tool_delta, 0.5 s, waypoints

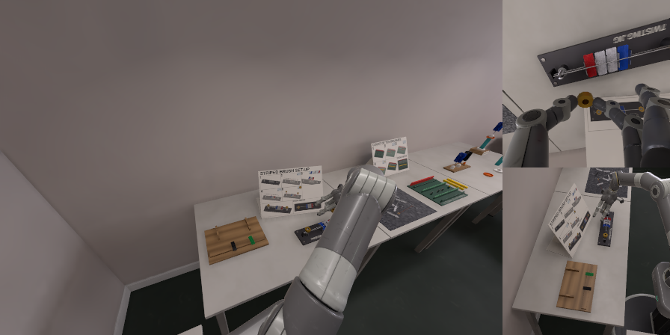R 483 738 689, -6 97 22, -100 -5 -5, 25, tips 0 -27 175, 30 94 177, 0 22 177, -30 95 176. Camera 850, 0 55 84, 100 0 0

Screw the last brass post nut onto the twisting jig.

R520444503501500504486t500509497i500501499m500487495r500500500
